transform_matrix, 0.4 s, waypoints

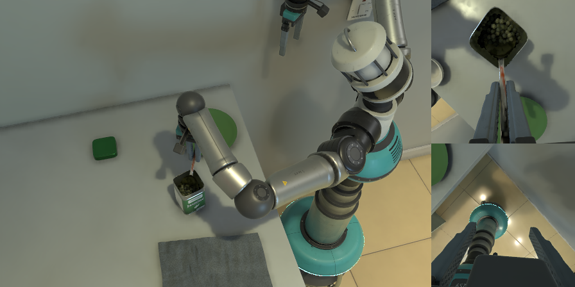R 333 -107 256, 0 0 -100, 0 -100 0, 80. L 371 349 149, 1 -1 -100, 94 33 1, 10. Camera -71 867 1160, 34 -47 -81, -82 -57 -1
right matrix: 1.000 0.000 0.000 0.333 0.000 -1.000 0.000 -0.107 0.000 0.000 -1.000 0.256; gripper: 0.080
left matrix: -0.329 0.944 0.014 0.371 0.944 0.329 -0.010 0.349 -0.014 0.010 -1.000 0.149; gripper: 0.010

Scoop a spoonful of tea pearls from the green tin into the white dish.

right matrix: 1.000 0.000 -0.001 0.333 0.000 -1.000 0.000 -0.107 -0.001 0.000 -1.000 0.256
left matrix: -0.325 0.945 -0.037 0.376 0.937 0.327 0.121 0.336 0.126 0.004 -0.992 0.160; gripper: 0.000
